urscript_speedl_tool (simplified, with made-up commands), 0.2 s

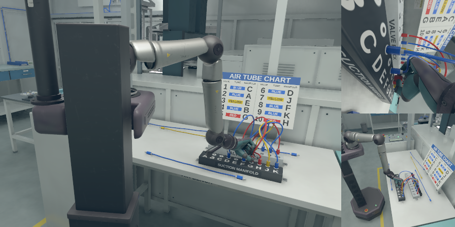R 385 499 964, 75 60 -30, 42 -8 90, 0, tips 14 36 106, 18 56 109, 6 45 63, -11 43 56, -22 42 51. Base. Camera 554, 1 29 96, 100 -2 0

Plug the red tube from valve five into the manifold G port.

speedl(in_tool([0.015, -0.006, 0.016, -0.08, -0.07, 0.17]), a=5)
rq_move(254)
set_thumb([0.000, 0.000, 0.000])
set_index([0.000, 0.000, 0.000])
set_middle([0.000, 0.000, 0.000])
set_ring([0.000, 0.000, 0.000])
set_little([0.000, 0.000, 0.000])
set_base([0.000, 0.000, 0.00])
